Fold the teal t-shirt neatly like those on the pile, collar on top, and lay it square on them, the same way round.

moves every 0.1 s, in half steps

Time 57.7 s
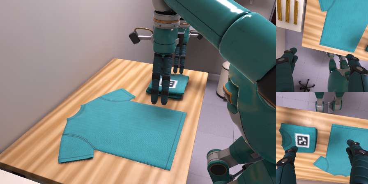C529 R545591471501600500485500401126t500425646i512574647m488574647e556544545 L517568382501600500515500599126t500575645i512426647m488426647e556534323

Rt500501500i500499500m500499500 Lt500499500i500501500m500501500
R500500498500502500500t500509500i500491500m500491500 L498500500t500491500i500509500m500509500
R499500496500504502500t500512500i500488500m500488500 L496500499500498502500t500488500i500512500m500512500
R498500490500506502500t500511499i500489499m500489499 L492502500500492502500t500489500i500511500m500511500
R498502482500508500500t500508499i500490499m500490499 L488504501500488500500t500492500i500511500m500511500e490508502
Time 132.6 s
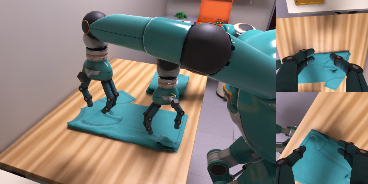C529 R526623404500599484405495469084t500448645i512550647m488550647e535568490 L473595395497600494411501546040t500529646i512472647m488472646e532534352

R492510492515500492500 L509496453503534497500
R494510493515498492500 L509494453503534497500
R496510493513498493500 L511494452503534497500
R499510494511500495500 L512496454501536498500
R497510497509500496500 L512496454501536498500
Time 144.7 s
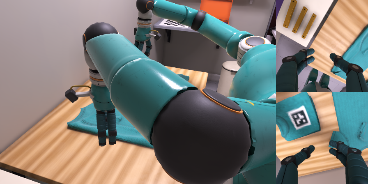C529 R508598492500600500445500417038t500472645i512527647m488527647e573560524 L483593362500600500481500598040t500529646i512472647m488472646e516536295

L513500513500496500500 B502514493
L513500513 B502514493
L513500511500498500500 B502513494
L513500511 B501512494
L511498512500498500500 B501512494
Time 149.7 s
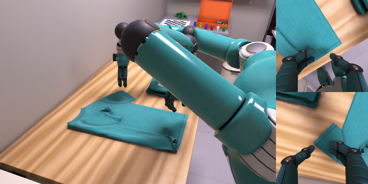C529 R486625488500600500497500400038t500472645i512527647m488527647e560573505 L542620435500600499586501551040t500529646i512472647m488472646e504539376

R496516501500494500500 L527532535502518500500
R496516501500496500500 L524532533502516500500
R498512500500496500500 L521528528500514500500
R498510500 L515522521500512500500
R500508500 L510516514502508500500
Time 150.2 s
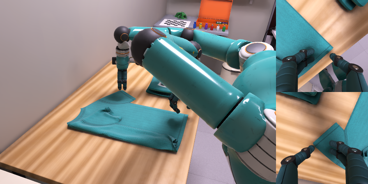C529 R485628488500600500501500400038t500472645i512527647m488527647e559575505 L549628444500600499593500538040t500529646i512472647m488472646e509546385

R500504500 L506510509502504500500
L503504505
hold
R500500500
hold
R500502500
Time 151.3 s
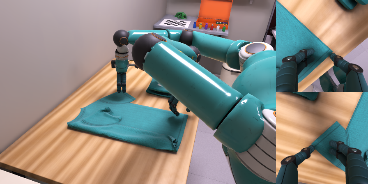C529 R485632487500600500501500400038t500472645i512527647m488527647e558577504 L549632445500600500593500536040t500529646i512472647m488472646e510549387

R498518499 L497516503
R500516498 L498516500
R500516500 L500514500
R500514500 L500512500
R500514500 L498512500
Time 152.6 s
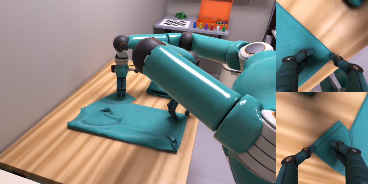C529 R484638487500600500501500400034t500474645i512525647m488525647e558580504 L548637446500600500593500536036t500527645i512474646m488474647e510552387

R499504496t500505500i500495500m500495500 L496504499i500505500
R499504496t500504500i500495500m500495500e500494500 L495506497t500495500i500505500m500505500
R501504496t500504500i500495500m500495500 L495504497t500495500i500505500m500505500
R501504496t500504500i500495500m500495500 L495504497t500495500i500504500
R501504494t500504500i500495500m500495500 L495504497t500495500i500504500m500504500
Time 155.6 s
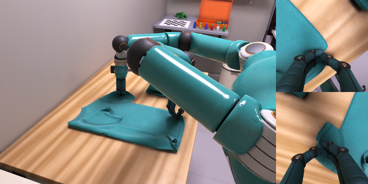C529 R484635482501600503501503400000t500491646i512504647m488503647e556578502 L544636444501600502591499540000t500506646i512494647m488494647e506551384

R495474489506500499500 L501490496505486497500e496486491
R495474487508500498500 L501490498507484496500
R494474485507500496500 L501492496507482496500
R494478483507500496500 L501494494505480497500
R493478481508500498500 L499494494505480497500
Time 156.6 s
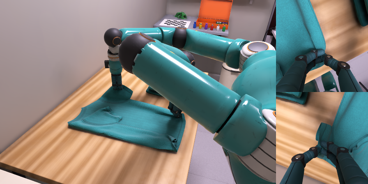C529 R481624474505599515502515401000t500491646i512503647m488503647e548572495 L544633442505599513575488566000t500504646i512499645m488494647e502546377

Li500508497
hold
hold
hold
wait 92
R499496496502500500500 L500500498500496500500
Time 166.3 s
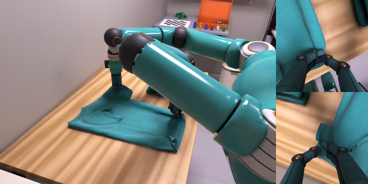C529 R481623474505599515502515401000t500491646i512503647m488503647e548572495 L544633442505599513574488566000t500504646i512500645m488494647e502546377

R496492491504500499500 L499498496501490498500
R493486481506500499500 L499496494503484495500
R489482472506500499500 L498496490505478495500
R488480466507500496500e477474471 L497496488504472493500
R487482464509500496500e473466465 L497496488506470492500
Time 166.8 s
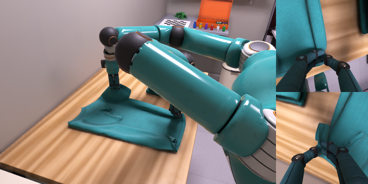C529 R479619467507597521502521402000t500491646i512503647m488503647e543569490 L544632440506598518559482579000t500503645i512500645m488494647e500545374

R487482464510500498500e475462465 L497496486506470490500
R487484464507500496500e477466462 L495496487506470490500
R488486466507500496500e477478462 L495498487506470490500
R488492468508500498500e479484464 L497500488506472490500t500485492e491494480
R491500471508500498500e482486467 L498500490506474490500e494494483
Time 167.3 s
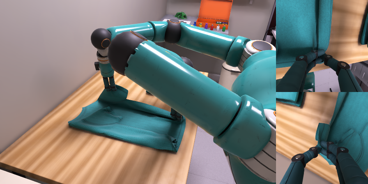C529 R476616458510595529503529404000t500491646i512503647m488503647e537561480 L543631437509596526533473590000t500503645i512500645m488494647e497543368

R490498474508500498500e484486467 L496498493506476490500e491494481
R493506477507500496500e484496469 L498500490505478488500
R493510481505500497500 L496502493506480490500
R495508487506500499500 L499502494504484493500
R496506493 L499500496503490495500
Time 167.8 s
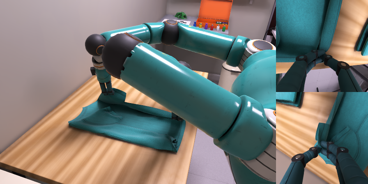C529 R474617453512593535503534406000t500491646i512503647m488503647e533560472 L542631435511594533514466593000t500503645i512499645m488494647e495542363

L500500498501496498500
hold
R500500500
hold
hold
hold
hold
hold
hold
hold
hold
hold
hold
hold
hold
hold
hold
hold
hold
hold
hold
hold
hold
hold
hold
hold
hold
Li500508496
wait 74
R500502498502500500500 L500500500500496498500
R499504494 L500500498501492496500
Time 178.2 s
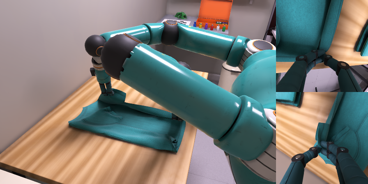C529 R474618453512593535503535406000t500491646i512503647m488503647e532560472 L542631435511594533512466593000t500503645i512499645m488494647e494543363

R495508489503500497500 L499502496503488495500
R494512485505500497500 L499502494504486493500
R494516483508500498500 L498502492506482490500
R494518483508500498500 L498502492507480488500
R493518481508500498500 L499502494505480486500
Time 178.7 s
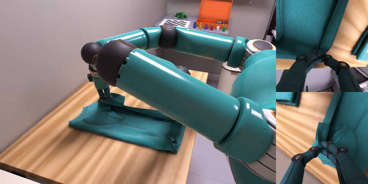C529 R473621449514591540504540408000t500491646i512503647m488503647e529563465 L542632433513591539495461592000t500503645i512499645m488494647e492545359

R493518481506500499500 L497502495505480486500
R493516481505500497500 L496502493505480488500e489508478
R493516481507500496500 L498502492504480489500
R493514479508500498500 L498502492503480487500
R491514480508500498500 L498502492503480487500
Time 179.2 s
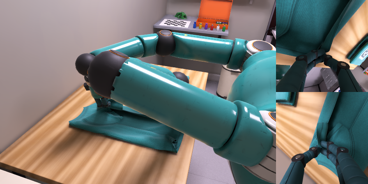C529 R471625444516588546505545411000t500491646i512503647m488503647e526566456 L541632432516588546473459587000t500503645i512499645m488494647e488549353

R491516481508500498500 L498502492503482487500
R493516481508498498500 L497502495503482487500
R493514481508498498500 L497502495503482487500
R493514481505500497500 L499502494502482489500
R493514481505500497500 L499502494502484489500
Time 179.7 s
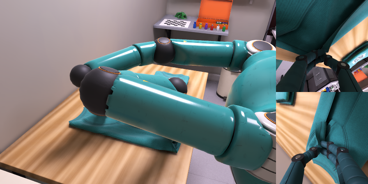C529 R469629439518584551507551414000t500491646i512503647m488503647e524570445 L540632430517584551454461580000t500502645i512499645m488494647e485555348

R494512485506500499500 L499502494502486489500
R495510489 L499502496500490492500
R496506493502500500500 L500502498501494496500e501502496
R499502496502500500500
hold
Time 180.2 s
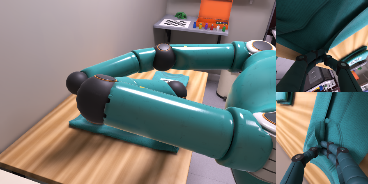C529 R468631436519582554507554416000t500491646i512503647m488503647e524573438 L540633429518583553445464575000t500502645i512499645m488494647e484557345

hold
hold
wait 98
R498500499 L500500498
R497500495502500500500
R498500490 L499500496
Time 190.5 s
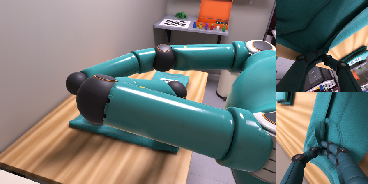C529 R468631436519582555507554416000t500491646i512503647m488503647e524573437 L540633429518583553445464575000t500502645i512499645m488494647e484557345

R497500488502500500500
R497502488502500500500 L499502496
R497502488502500500500
R497502488502500500500 L499500496
R497500488502500500500 L499500496
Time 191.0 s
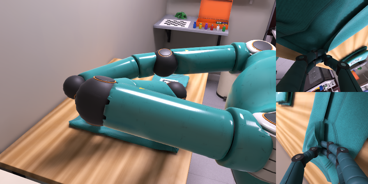C529 R468632433519581556507556417000t500491646i512503647m488503647e524574430 L540633428518583553445464575000t500502645i512499645m488494647e484558344

R498500490502500500500
R499500494
hold
R500500498
hold
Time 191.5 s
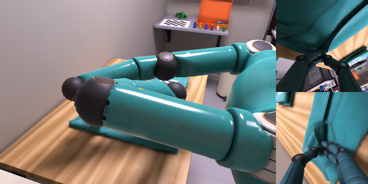C529 R467632431520580557507556418000t500491646i512503647m488503647e525575426 L540633428518583553445464576000t500502645i512499645m488494647e484558344

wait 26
Rt500512493i500491495m500492495 Lt500490494i500504497m500508495
Rt500498497i500506498m500507498 Lt500506498i500491500m500495498
Rt500483499i500520499m500520499 Lt500517500i500477501m500482500
Rt500479500i500525500m500521500 Lt500522501i500479501m500479500
Rt500481501i500521501m500521501 Lt500523502i500480502m500482501
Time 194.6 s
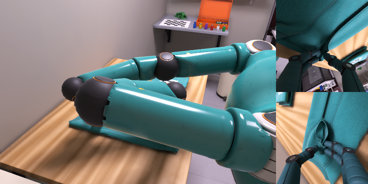C529 R467632431519580557507556418022t500479645i512518646m488517646e525575426 L540633428518583553445464575017t500516645i512483646m488481646e484558344

Rt500491501 Lt500513501m500491501
Ri500504500m500506500 Lt500506500m500497500
Li500498500m500499500
hold
hold
R498500499 L500500498
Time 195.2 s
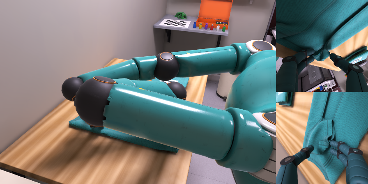C529 R467632431519580557507556418042t500469646i512529647m488529646e525575426 L540633428518583553445464575039t500529645i512472647m488472647e484558344

R498498499
R500496498 L500498498
R500496498
R500498498 L498498500
R500498498 L498496499
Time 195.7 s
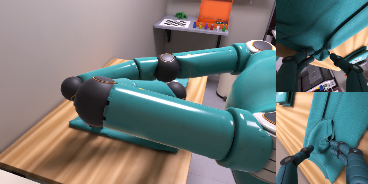C529 R467631431519580557507556418042t500469646i512529647m488529646e525576424 L540633427518583553445464575039t500529645i512472647m488472647e484557343

R500496498 L500496498
R499496496 L501496498
R499494496 L499494496
R499492496498500500500 L499494496
R499492496 L501494496
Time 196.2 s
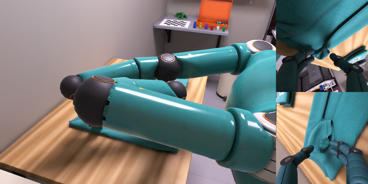C529 R467629430519581556507556417042t500469646i512529647m488529646e526575422 L540631427518583553445464575039t500529645i512472647m488472647e484556342

R500492498496500501500 L501492496
R500490498 L501490496
R498486500496500501500 L499490496
R502484501495500503500 L499490494498500500500
R505478505493504506500 L499488494496500501500
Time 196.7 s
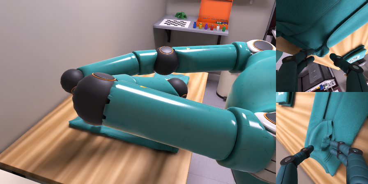C529 R467626429518583553506553415042t500469646i512529647m488529646e525571429 L540629425518583552446464576039t500529645i512472647m488472647e484554341

R510472508489506507500 L497486497494500501500
R513466509487508507500e502460569 L497484497492500502500
R515464511488508509500e504456567 L497482497492500502500
R517464512486510511500e510454568 L497482497490500502500e512464507
R520466514486512510500e514460567 L497484497491500504500
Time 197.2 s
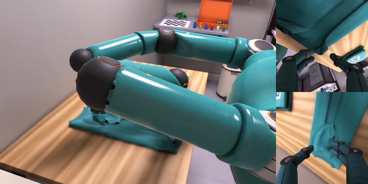C529 R470617432514590542495543410042t500470646i512529647m488529646e525561447 L539624424516587546446469578040t500529645i512472647m488472647e486547342

R520468516486512510500e515464564 L500486498491500504500
R523474517486514510500e521466563 L498486499490498502500e506488509
R525478519486514510500e524466564 L498486500490498502500e511476512
R530486524486516510500 L498490499488498503500e512478516
R536482532486518511500 L496488501488498503500e512480516
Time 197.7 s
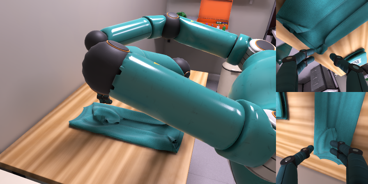C529 R477611437509595528479530407042t500470646i512529647m488529646e531552465 L538621423513592538446475580040t500529645i512472647m488472647e489541345

R547484540488520509500 L496490501488496503500
R554486545488524509500 L496490501486494503500
R560488552486526510500 L496492501486494501500
R565488558484528510500 L496492501486492501500
R569488564486530510500e585490589 L497492503484490504500
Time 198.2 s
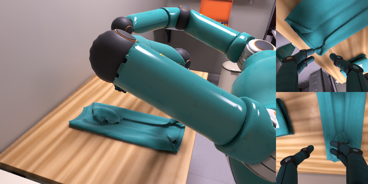C529 R493607451504599514455514412042t500470646i512529647m488529646e547550490 L537618423509596526441484579040t500529645i512472647m488472647e492537349

R573490565485532508500 L497492503484490504500
R575492566485532508500 L494492501484490504500
R573496563485530506500 L494494501486490503500
R558496552488524503500 L497496503488492503500
R539498536492516502500 L499498502492494502500
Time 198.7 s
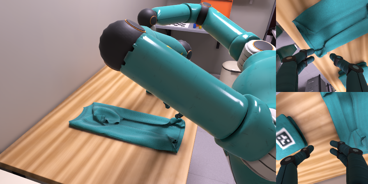C529 R511605467500600501433501426042t500470646i512529647m488529646e572549508 L536617424505599515435492576040t500529645i512472647m488472647e495534355

R521500520496510501500 L498500500496496501500
hold
R500500500
hold
Lt500501500i500499500
L500500502498502500500t500509500i500491500m500491500
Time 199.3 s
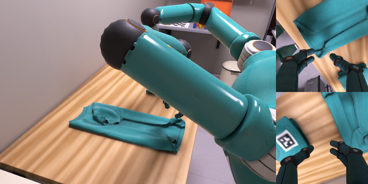C529 R512605469500600500430500428042t500470646i512529647m488529646e576550510 L535617424504599514434493575040t500529645i512472647m488472647e496534356

L503504505496506501500t500515500i500485500m500485500
L507508513494510499500
L509512519490514500500
L509514522488516501500
L511516522488516501500
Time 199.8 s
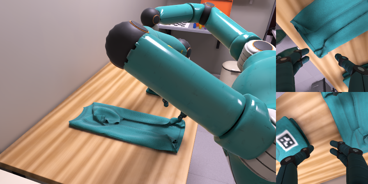C529 R512605469500600500430500428042t500470646i512529647m488529646e576550510 L537619427505600506442498582069t500544645i512458647m488458647e497537363

L511518520490514500500
L509518519490514500500
L508518515490514500500
L509520512492512500500
L506520509494510499500
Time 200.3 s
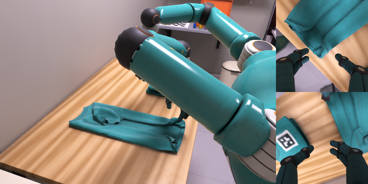C529 R512605469500600500430500428042t500470646i512529647m488529646e576550510 L540624432505600495453507588069t500544645i512458647m488457647e501542373

L503520505494508499500
L503520503496508499500
L503522503496508499500
L500522502496506501500
L502520500498504500500
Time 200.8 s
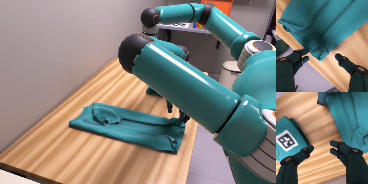C529 R512605469500600500430500428042t500470646i512529647m488529646e576550510 L540630432505599490460511591069t500544645i512458647m488457647e502547377

L502516500
L500512500498502499500
L502506500
L503502495500500500500
L504500489
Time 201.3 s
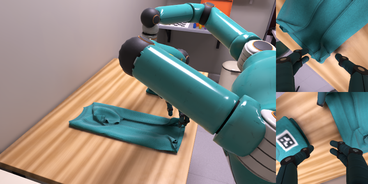C529 R512605469500600500430500428042t500470646i512529647m488529646e576550510 L541633432506599489461513591069t500544645i512458647m488457647e502548378

L504500483e498488492
L507500478
L509500475
L508502473
L508502473
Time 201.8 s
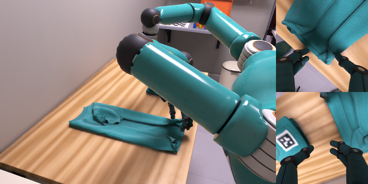C529 R512605469500600500430500428042t500470646i512529647m488529646e576550510 L543633426505599489461512591069t500544645i512458647m488457647e501546375

L508500473
L510500473
L510502473
L508502473
L509500475
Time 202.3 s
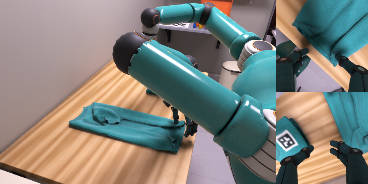C529 R512605469500600500430500428042t500470646i512529647m488529646e576550510 L545633419505599489461512591069t500544645i512458647m488457647e499544372

L509500475
L508502473
L508502473
L509500475
L507500478
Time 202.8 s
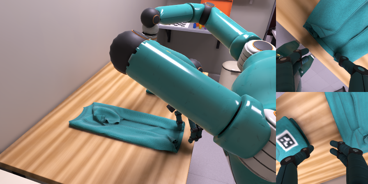C529 R512605469500600500430500428042t500470646i512529647m488529646e576550510 L548633412505599489461512591069t500544645i512458647m488457647e498543369

L506500482
L504500489
L503500493
hold
hold
Ri500501500m500501500 Lt500499500i500501500m500501500
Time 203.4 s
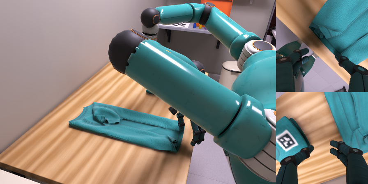C529 R512605469500600500430500428042t500470646i512529647m488529646e576550510 L549633409505599489461512591069t500544645i512458647m488457647e498542368

R504500499500496500500t500499500 L500498498500498500500t500491500i500509500m500509500
R507500496500490500500 L497496497500496502500t500488500i500512500m500512500
R512500491500482500500m500501500 L497490495502492501500t500499500i500501500m500501500
R515502486500476500500 L494488493502490501500t500495499i500504499m500504499
R519504483500470500500 L492484492505488503500t500496500i500504500m500504500
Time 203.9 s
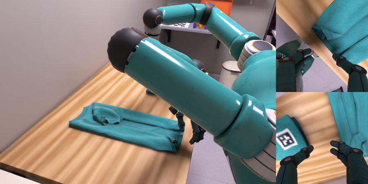C529 R515606467500600500440500420044t500469646i512530647m488530646e577550511 L548631408505599491456511589055t500537645i512464647m488464647e497540366

R521504483500466500500 L492482492505488503500t500495499i500505499m500504499
R522504480500466500500 L491484490503486503500t500490498i500508499m500508499
R522506478500466500500 L491486490503484503500t500498500i500502500m500501500e502478483
R520508479500466500500 L491488490503484503500t500494500i500505500m500505500e502480483
R520508481500466500500 L490490492502486501500t500503502i500498501m500499501e500486484
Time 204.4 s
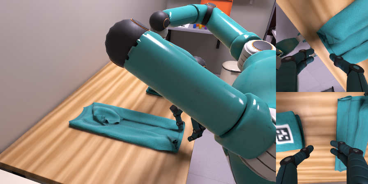C529 R521607461499600500468500405044t500469646i512530647m488530646e578550511 L545627405502600495444505583039t500528645i512472646m488471646e497535361

R520508481500466498500 L488496493502486501500t500503501
R520508479501466498500 L487496491502484501500
R519508477502466500500 L487496491502484501500i500499500
R517508477500466500500 L486496491502484501500
R518510479500466500500 L484496492500482502500
